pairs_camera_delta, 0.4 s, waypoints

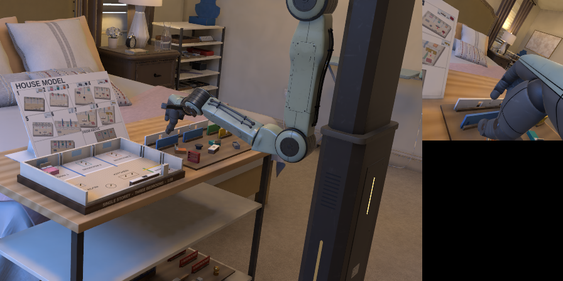R -155 -63 1899, -36 67 65, -12 -72 68, 26, tips 19 24 148, 19 88 150, 8 52 90, -13 48 80. Base. Camera 658, 10 -95 -30

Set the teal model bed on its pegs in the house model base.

position x=+63 y=-4 z=+64 rotation rx=-8.4 ry=+23.6 rz=+5.2 grip=+1 thumb thumb_x=+0 thumb_y=+0 thumb_z=+0 index index_x=+0 index_y=+0 index_z=+0 middle middle_x=+0 middle_y=+0 middle_z=+0 ring ring_x=+0 ring_y=+0 ring_z=-1
